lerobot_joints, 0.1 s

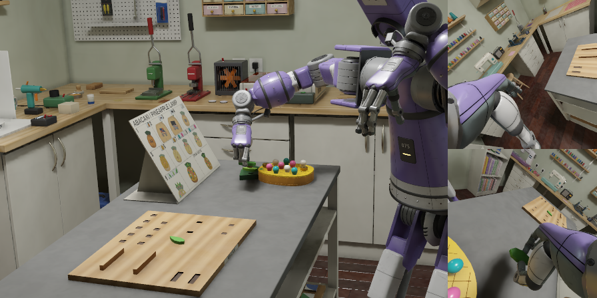R joints 114 124 -115 88 127 -67 -94, 165 -557 936, 1 0 -100, 71 71 1, 8, tips 18 30 107, 18 62 108, 6 45 63, -10 43 56. L joints 96 54 -33 122 73 -115 50, 427 235 1252, 0 0 -100, -100 0 0, 96, tips 15 12 123, 21 -106 124, 4 -106 125, -13 -107 122. Torso joints 489. Base. Camera 1466 1119 1569, -57 -78 -26, -80 60 -4
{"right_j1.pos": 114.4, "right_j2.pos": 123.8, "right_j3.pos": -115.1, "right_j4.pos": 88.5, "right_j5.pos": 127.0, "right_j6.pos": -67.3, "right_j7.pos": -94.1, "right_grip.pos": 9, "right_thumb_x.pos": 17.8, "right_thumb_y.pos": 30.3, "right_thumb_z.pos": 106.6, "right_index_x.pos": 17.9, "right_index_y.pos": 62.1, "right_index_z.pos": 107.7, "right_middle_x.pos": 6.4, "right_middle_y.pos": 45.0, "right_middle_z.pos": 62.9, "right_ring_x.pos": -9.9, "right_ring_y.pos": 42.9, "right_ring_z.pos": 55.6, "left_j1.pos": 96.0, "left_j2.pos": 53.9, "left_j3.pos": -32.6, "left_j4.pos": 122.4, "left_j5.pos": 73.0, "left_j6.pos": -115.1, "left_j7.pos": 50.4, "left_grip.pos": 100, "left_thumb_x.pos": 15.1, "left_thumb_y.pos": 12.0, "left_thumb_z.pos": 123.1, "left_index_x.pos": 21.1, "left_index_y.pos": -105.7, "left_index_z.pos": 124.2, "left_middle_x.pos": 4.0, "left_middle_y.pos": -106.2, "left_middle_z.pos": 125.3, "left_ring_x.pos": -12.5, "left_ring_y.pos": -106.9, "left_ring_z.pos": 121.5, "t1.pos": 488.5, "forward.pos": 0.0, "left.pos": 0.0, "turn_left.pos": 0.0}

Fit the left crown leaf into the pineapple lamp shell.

{"right_j1.pos": 117.6, "right_j2.pos": 119.8, "right_j3.pos": -118.7, "right_j4.pos": 71.7, "right_j5.pos": 129.4, "right_j6.pos": -78.1, "right_j7.pos": -109.0, "right_grip.pos": 0, "right_thumb_x.pos": 17.8, "right_thumb_y.pos": 34.8, "right_thumb_z.pos": 104.3, "right_index_x.pos": 19.1, "right_index_y.pos": 55.8, "right_index_z.pos": 104.7, "right_middle_x.pos": 6.4, "right_middle_y.pos": 45.0, "right_middle_z.pos": 62.8, "right_ring_x.pos": -9.9, "right_ring_y.pos": 43.0, "right_ring_z.pos": 56.4, "left_j1.pos": 96.0, "left_j2.pos": 53.9, "left_j3.pos": -32.7, "left_j4.pos": 122.4, "left_j5.pos": 73.0, "left_j6.pos": -115.2, "left_j7.pos": 50.4, "left_grip.pos": 100, "left_thumb_x.pos": 15.1, "left_thumb_y.pos": 12.0, "left_thumb_z.pos": 123.1, "left_index_x.pos": 21.1, "left_index_y.pos": -105.7, "left_index_z.pos": 124.2, "left_middle_x.pos": 4.0, "left_middle_y.pos": -106.2, "left_middle_z.pos": 125.3, "left_ring_x.pos": -12.5, "left_ring_y.pos": -106.9, "left_ring_z.pos": 121.5, "t1.pos": 488.5, "forward.pos": -0.1, "left.pos": 0.0, "turn_left.pos": 0.0}
